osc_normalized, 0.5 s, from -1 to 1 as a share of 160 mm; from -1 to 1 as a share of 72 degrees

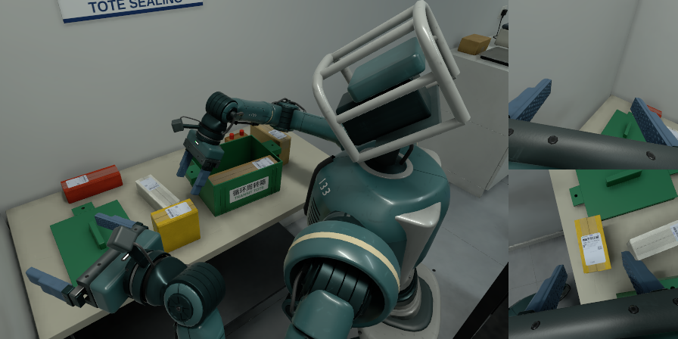R 469 18 194, 26 43 -87, 84 -54 -1, 76. L 416 386 358, 100 0 -7, 0 -100 -4, 110. Base. Camera 46 595 763, 31 -74 -60, -91 -41 3

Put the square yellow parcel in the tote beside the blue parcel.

[0.061, 0.107, -0.219, 0.000, 0.000, 0.000, -0.38, 0.000, 0.000, 0.000, 0.000, 0.000, 0.000, -1.00, 0.000, 0.000, 0.000]
